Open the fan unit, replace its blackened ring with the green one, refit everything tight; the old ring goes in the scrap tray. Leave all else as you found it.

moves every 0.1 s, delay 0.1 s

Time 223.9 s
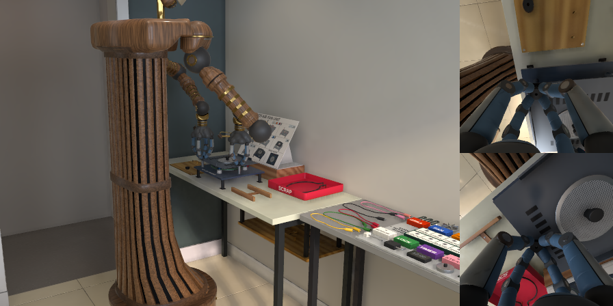C513 R512665916499600500579501561021t500480678i520500677m500520677r480500677e534604815 L458665954499600500540500591021t500520678i520500679m501480678r480500679e414547999

R499499499500553499500 L500498500500554500500
R499499499500553499500 L500499499500554500500
R499499499500553499500 L499499499500554500500
R499499499500552499500 L499498500499553500500
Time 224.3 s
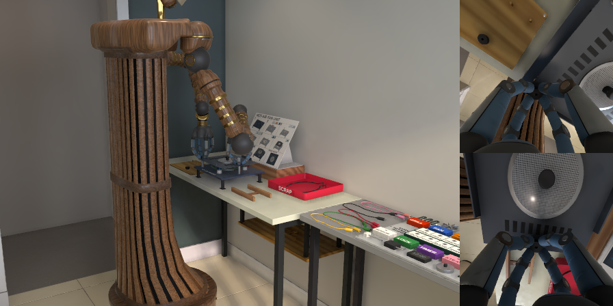C513 R512665916499600500598501482021t500480678i520500677m500520677r480500677e513619815 L458665954500600501595500531021t500520678i520500679m501480678r480500679e434530999

R499499499499549499500 L500499500500549501500e530474484
R499499499499541499500 L500499499500541500500e513489492
R499499500500522499500i486502492e484508508 L499498500500522500500t500489494i482502489r518502490e503496498
L499498500500506500500
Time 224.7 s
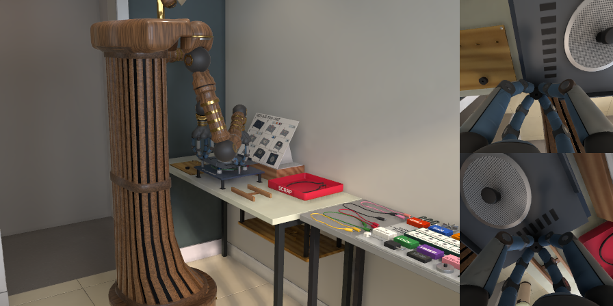C513 R512665916499600500565500424021t500480677i520500677m500520677r480500677e493628820 L458665954500600500594500465021t500520678i520500679m500480678r480500679e446519999

Ri487502493m499486492r512500494 Lt500490495i484502491m500513493r516501492
R499498499t500508496m500486492r511500494 Lt500492496i487502493m500510495r513501493
Rt500506497i491501495m500491495r508500496 Lt500495498i492501496m500507497r508501496
R499499499500499500500t500501499i498500499m500498499r502500499 L499499499500499500500t500499499i498500499m500502499r502500499e495503503
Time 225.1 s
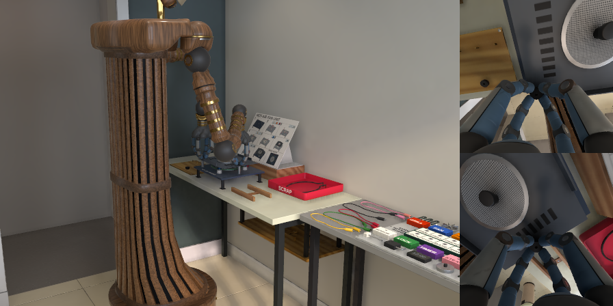C513 R512665916500600500565500424021t500480678i520500677m500520677r479500677e493628820 L458665954500600500593500463021t500520678i520500679m500479678r479500679e446519999

R499499499500498500500t500499500i501500500m500501500r499500500 L499499499500498500500t500501500i501500500m500499500r499500500e490507506
R499499499500498500500t500499500i501500500m500501500r499500500 L499499500500497500500i501500500e488509507
R499499499500491500500t500498500i502500500m500502500r498500500 L499499499500491500500t500502499i501500499m500498499r499500499e484512509
R499499499500472500500t500498500i502500500m500502500r498500500 L500500499501473500500t500502499i502500499m500498499r498500499
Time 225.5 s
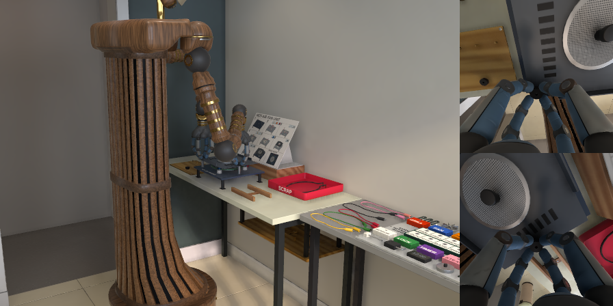C513 R512665916500600500568500426025t500478678i522500678m500522678r478500678e493628820 L458665955499600500595501467025t500522679i522500679m500478679r477500680e442522999

R499500499500455500500t500494500i506500500m500506500r495500500 L499500499500456500500t500507500i507500500m500493500r493500500
R499500500500449500500i507500500m500506500r494500500 L499499500500449500500i508500500m500493501r493500500
R499499500500449501500t500495501i505500501m500505501r495500501 L499500500501448500500t500505501
R499499499500449501500 L499500499501449499500m500498501
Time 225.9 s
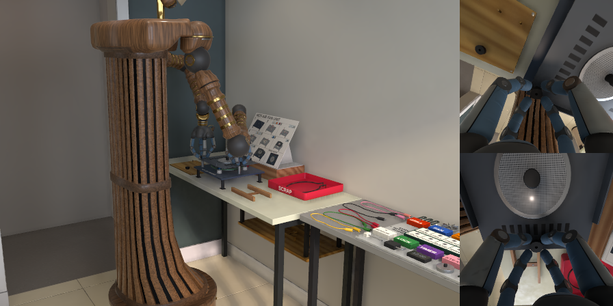C513 R512665916501600499599499485036t500472678i528500678m500527678r473500678e509621816 L458665955499600500594501533037t500528679i528500678m500471678r472500679e427534999

R500499499501449501500m500502501r498500501e549467498 L499500498500449499500t500501500
R500499499501449501500 L499500499500449500500
R499499499500449501500 L500500499501449500500
R499500499500449501500i501500500 L500500499501449500500
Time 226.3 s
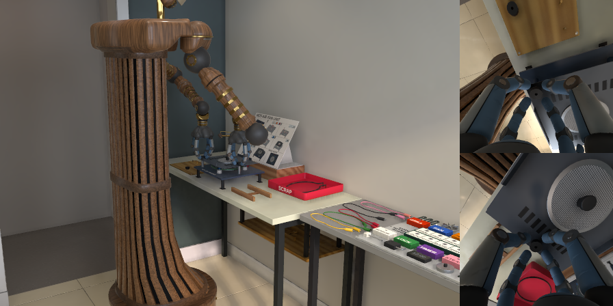C513 R512665917501600500585500552039t500471679i529500679m500529679r471500679e530607815 L458665955499600499551501586040t500529679i530500678m500470679r470500679e408552999

R500500499500449501500 L499500499500449500500e460544487
R500499499500449501500 L499499499501449500500
R499499498500449501500 L499499499501449500500
R500499498500449500500e531460516 L499500499501450499500
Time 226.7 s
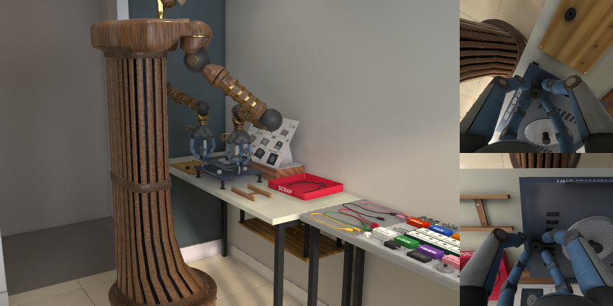C513 R512665917500600500512500599040t500471679i530500679m500530679r470500679e547591819 L458665955499600499464501593040t500529679i530500678m500470679r470500679e391572999

R500499499500451500500 L499500499501451500500
R499499500500455501500 L499500499500454500500e479531477
R499499500500458501500 L500500499500458500500
R500500499500456501500 L500500499501456500500
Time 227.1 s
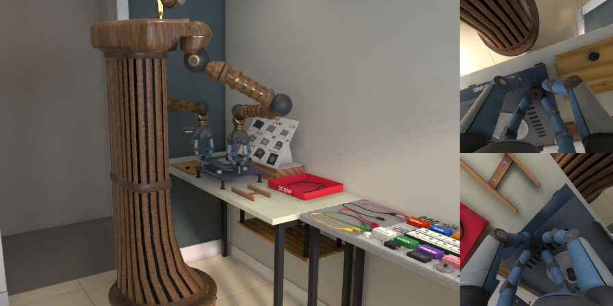C513 R512665917501600500442500581040t500471679i530500679m500530679r470500679e559574826 L458665955500600499410501544040t500529679i530500678m500470679r470500679e377588999

R500499499500452501500 L499500499501452500500
R499499498500449500500e515461524 L499499498501450500500
R499499499500449500500 L499499498501449500500
R499499500500449500500 L499500499501449500500
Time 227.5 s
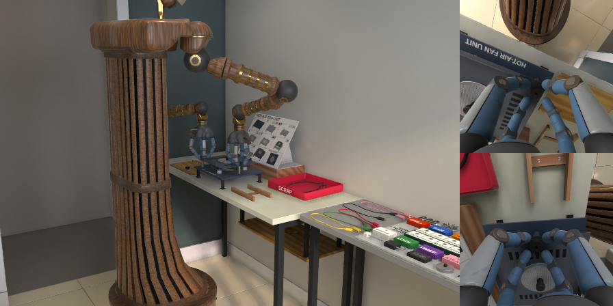C513 R512665916500600500402500519040t500471679i530500679m500530679r470500679e566559836 L458665954500600499404500471040t500529679i530500678m500470679r470500679e367604999

R500499500500449501500 L499500499501449500500
R500499499500449501500 L500499499500449500500
R500499499500449500500e503463529 L500499499500449500500
R499499499500449500500 L499500499501449500500
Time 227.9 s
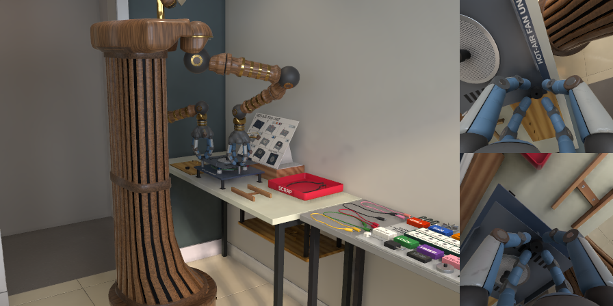C513 R512665916500600500413500452040t500471679i530500679m500530679r470500679e570543847 L458665955501600499446500416040t500529679i530500678m500470679r470500679e361617985

R499499499500449500500t500501500i499500500m500498500r501500500 L499500499501450500500t500499500m500502500r501500500
R499499499500464500500t500507500i494500500m500493500r507500500 L499499499501465500500t500494500i494500501m500507500r507500500
R499499500500485500500t500512500i489500500m500488500r512500500e500498502 L499499499501485501500t500488500i489500501m500512500r512500500
Rt500506500i494500500m500498499r505500500e502510490 Lt500490500i488500500m500506500e503499505
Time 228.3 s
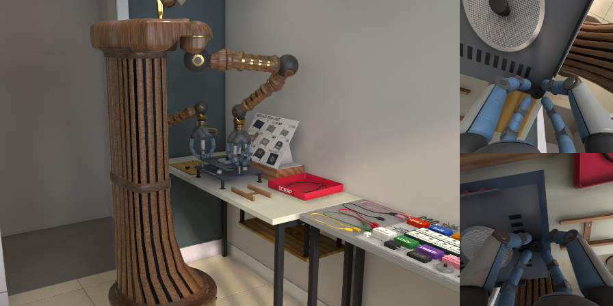C513 R512665916500600500467500406033t500474679i528500679m500526679r473500679e569530859 L458665954500600500515500401033t500526679i528500679m500474679r473500679e359624969

R500500499500502501500t500504498i493500497m500492497r507500497e502513488 L500500499500502500500t500495500i493500499m500507499r506500499e501495513
R500500499500518500500t500507495i488500494m500487493r511500494e502519482 L499500500500519500500t500497498i496500497m500506497r505500497e501491523
R499500499500540500500t500509494i487500493m500484492r514500492 L499500500500540500500t500493495i490500494m500513493r512500493
R499499499500551500500t500509495i489500494m501487493r512500493 L499500500500551500500t500488493i485500491m500518490r517500490
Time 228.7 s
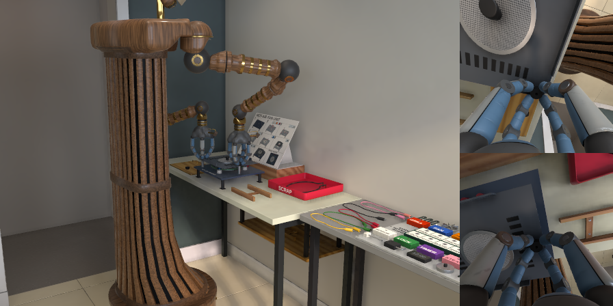C513 R512665916500600500449500414023t500479678i522500678m499521678r479500678e570536853 L458665954500600501496501400024t500522680i522500679m500478680r478500680e360622974

R499499499500554499500t500510495i488500493m501486493r513501493 L500500500499554499500t500487493i483500490m499519489r518500490
R499499499500554499500t500511495i486500493m501484492r515501492 L500499500499554499500
R499499499500554500500 L499499500500554500500i484499491
R499499499500553500500 L499499500500555500500e518465546
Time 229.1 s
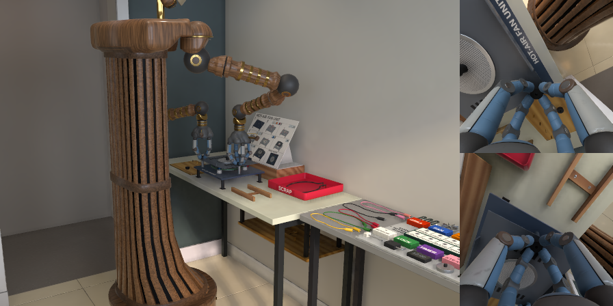C513 R512665916500600500402500480022t500479678i521500678m499521678r480500678e568552840 L458665954500600500424500435022t500521679i521501678m501480679r479500678e364611995

R499499499500553499500i486499492 L500499500499554500500
R499499499500550499500 L500499500499550500500
R499499499500545500500 L499498500499545499500e521467531
R499499499500543500500 L499499500500544499500e517473524
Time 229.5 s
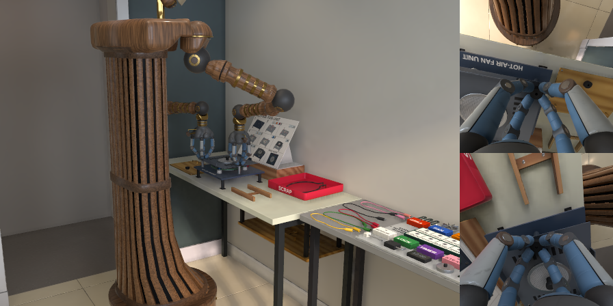C513 R512665916500600500417500556022t500480678i521500678m499521678r479500678e562569829 L458665954500600500400500509021t500521679i521501678m501480679r480500678e373595999

R499499499500546499500 L500499500500548500500
R499499499500550499500 L500499500500551500500i484498492m497517491r516502491
R499499499500547500500e481527490 L499499500499548500500
R499499499500543500500e485519494 L500498500499544500500
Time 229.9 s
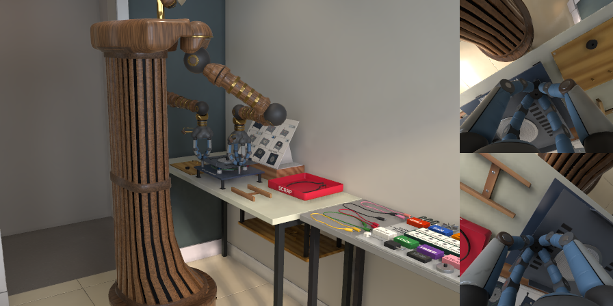C513 R512665916500600500467500594022t500480678i521500678m499521678r479500678e552585821 L458665954500600500426500567021t500521679i521501678m501480679r480499678e384580999

R499499499500544499500 L500499500500545500500
R499499499500549499500 L499499499500549500500
R499499499500552500500 L499499500500552500500
R499499499500553500500 L500499500500554500500
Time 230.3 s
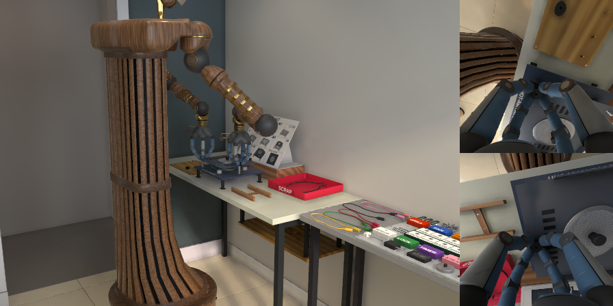C513 R512665916500600500546500589022t500480678i521500678m499521678r480500678e541597816 L458665954500600500498500600022t500520679i521500679m501479679r480500678e399563999

R499499499500554499500 L500499500499554500500
R499499499500554499500e456534500 L500499500499554500500
R499499500500553500500 L500499500500554500500
R499499500500553500500 L499499500500554500500t500488493m497519490r516502491
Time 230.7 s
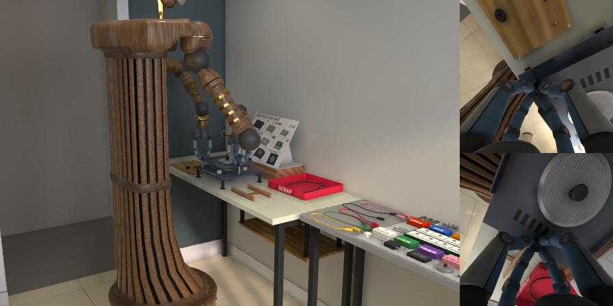C513 R512666916500600500597500525022t500480678i521500678m499521678r480500678e522614814 L458665954500600500573500568021t500520678i521500679m501479679r480500678e418544999

R499499499500553499500 L499499499500554500500
R499499499500553499500 L500499500500554500500
R499499500499541499500 L500499500500541500500
R499499500499519499500 L500499500500518500500
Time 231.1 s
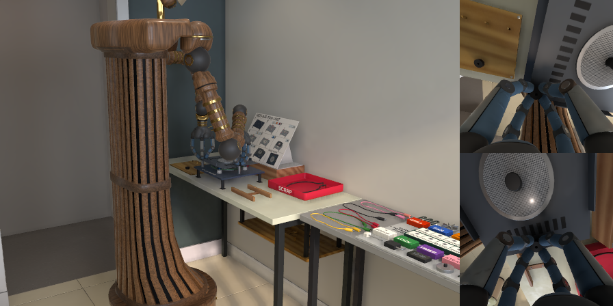C513 R512666916499600500585501448022t500479678i521500678m499520678r480499678e499626817 L458665954500600500600500494021t500520678i520500678m500479679r479500679e438526999

R499499500500504499500 L499499500500504500500
Rt500509495i489498495m501487494r512501494
Rt499508495i491498495m501489494r510501494 Lt500490494i488500493m499516491r515502492
Rt500504498i495499498m500494498r505500498 L500499499500499500500t500495497i494500497m499508496r508501496e496501503
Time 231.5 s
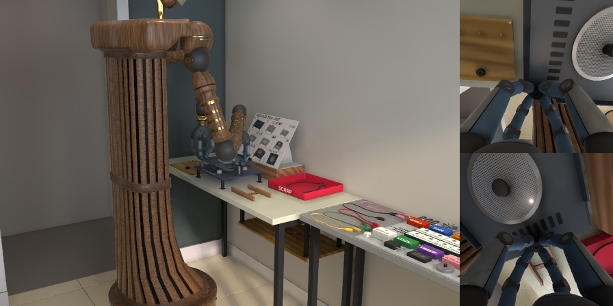C513 R512666916500600500580500440022t500479678i521500678m499521678r479500678e495628819 L458665955500600500599500485022t500520678i520500678m500479679r479500679e442523999

R499499499500498500500t500500501i499500500m500499500r501500500 L500499499500498500500t500499500i500499500m500501500r501500500e490506506
R499499499500497500500t500499500i501500500m500501500r499500500e507497500 L500499500500498500500t500501500i501500500m500499500r499500500e488509506
Rt500499499i501500499m500501499r499500499e511497499 L499499500500498500500t500502500i501500500m499499500r498500500e488509506
R499500499500491500500t500498499i502500499m500502499r498500499e523492496 L499499499500491500500t500502499i502500499m499498499r498501499e484512507
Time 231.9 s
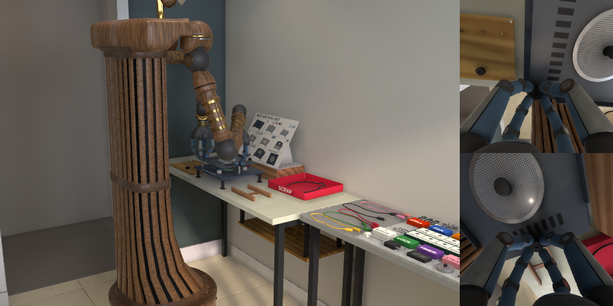C513 R512665916500600499581500442025t500478679i522501678m499522679r478499679e496627819 L458665955499600500599501487025t500522679i522500679m500477680r477499679e438525999

R499499499500479500500t500497500i503500500m500502500r497500500e533486494 L499500499500479500500t500503499i503500499m500498499r498501499
R500499499500472500500t500494501i507500501m501507500r494501501 L499500499500472500500t500506500i507500500m500493499r494500500
R500499500501468501500t500494501i505499501r494501501 L499499499500468499500t500506501
R499499499501460501500t500496500 L499499499501460499500i505500501
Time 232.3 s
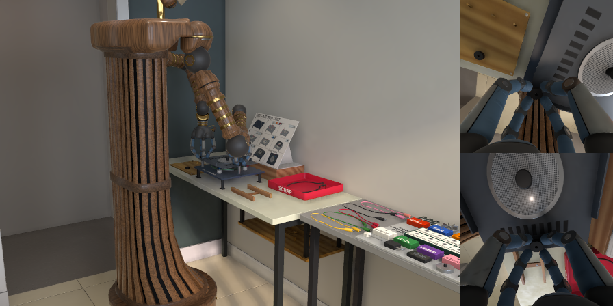C513 R512665916500600499596499472033t500473679i527501678m499526678r474500678e508622816 L458665955499600500598501520034t500527678i526500678m500474678r473500679e430533999

R499499499500453500500i502500500 L499500499501452500500r498500500
R499500499500450500500e548467501 L499500499500449500500
R500500499500449501500 L499500499500449500500
R500499499500449501500 L499500499500449500500
